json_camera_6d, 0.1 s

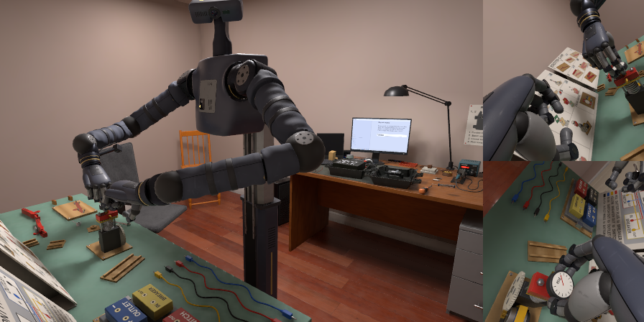R -452 147 998, 1 97 25, 64 18 -74, 33, tips 15 22 124, 24 69 125, 6 70 125, -9 41 61, -21 40 56. L -325 137 789, -50 75 44, 75 62 -22, 11, tips 18 -28 106, 18 -66 108, 7 -43 75, -10 -40 66, -21 -39 60. Base. Camera 1383, -2 -97 -23
{"right": {"position": [-0.452, 0.147, 0.998], "rotation": [0.766, -0.168, 0.620, 0.643, 0.179, -0.745], "gripper": 0.033, "thumb": [0.015, 0.022, 0.124], "index": [0.024, 0.069, 0.125], "middle": [0.006, 0.070, 0.125], "ring": [-0.009, 0.041, 0.061], "little": [-0.021, 0.040, 0.056]}, "left": {"position": [-0.325, 0.137, 0.789], "rotation": [0.435, -0.220, 0.873, 0.752, 0.622, -0.218], "gripper": 0.011, "thumb": [0.018, -0.028, 0.106], "index": [0.018, -0.066, 0.108], "middle": [0.007, -0.043, 0.075], "ring": [-0.010, -0.040, 0.066], "little": [-0.021, -0.039, 0.060]}, "base": [0.000, 0.000, 0.000]}

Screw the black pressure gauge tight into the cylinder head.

{"right": {"position": [-0.451, 0.148, 0.996], "rotation": [0.970, -0.072, 0.231, 0.241, 0.226, -0.944], "gripper": 0.018, "thumb": [0.017, 0.036, 0.122], "index": [0.023, 0.064, 0.124], "middle": [0.006, 0.063, 0.123], "ring": [-0.009, 0.041, 0.059], "little": [-0.021, 0.039, 0.054]}, "left": {"position": [-0.325, 0.137, 0.789], "rotation": [0.435, -0.220, 0.873, 0.752, 0.622, -0.218], "gripper": 0.011, "thumb": [0.018, -0.028, 0.106], "index": [0.018, -0.065, 0.108], "middle": [0.007, -0.043, 0.074], "ring": [-0.010, -0.040, 0.065], "little": [-0.021, -0.039, 0.060]}, "base": [0.000, 0.000, 0.000]}
